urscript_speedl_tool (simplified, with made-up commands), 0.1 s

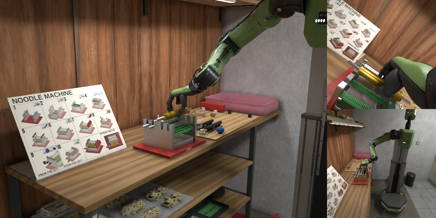R 53 313 1330, -17 97 15, -76 -23 61, 25, tips 16 29 124, 24 69 125, 6 69 125, -10 43 56. Base. Camera 469, 0 22 98, 100 0 0

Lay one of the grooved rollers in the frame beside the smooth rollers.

speedl(in_tool([0.000, -0.005, 0.010, 0.01, 0.01, -0.05]), a=5)
rq_move(229)
set_thumb([0.000, 0.000, 0.000])
set_index([0.000, 0.000, 0.000])
set_middle([0.000, 0.000, 0.000])
set_ring([0.000, 0.000, 0.000])
set_base([0.000, 0.000, 0.00])
